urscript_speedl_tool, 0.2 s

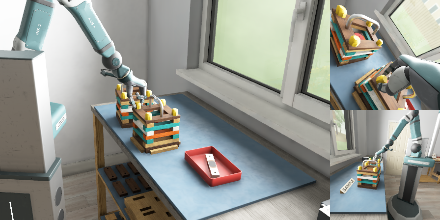R -99 539 1355, 8 99 -8, 75 -1 66, 10, tips 14 29 124, 16 64 124, 6 43 70. Base. Camera 714, 1 38 92, 100 -3 0

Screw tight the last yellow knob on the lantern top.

speedl(in_tool([-0.006, -0.001, 0.000, -0.13, 1.24, 1.80]), a=5)
rq_move(255)
set_thumb([-0.007, -0.068, 0.035])
set_index([-0.012, 0.058, 0.030])
set_middle([0.000, 0.000, 0.000])
set_base([0.000, 0.000, 0.00])
